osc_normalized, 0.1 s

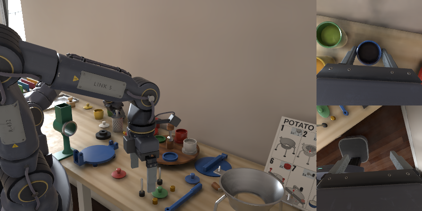R 339 -288 253, 0 0 -100, 0 -100 0, 110. L 557 670 37, 41 23 -88, 50 -87 1, 65. Base. Camera 102 -919 687, 38 86 -34, 91 -40 1

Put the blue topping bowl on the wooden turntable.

[0.000, 0.000, 0.000, 0.000, 0.000, 0.000, -1.00, 0.000, 0.000, -0.002, 0.000, 0.000, 0.000, 0.05, 0.000, 0.000, 0.000]
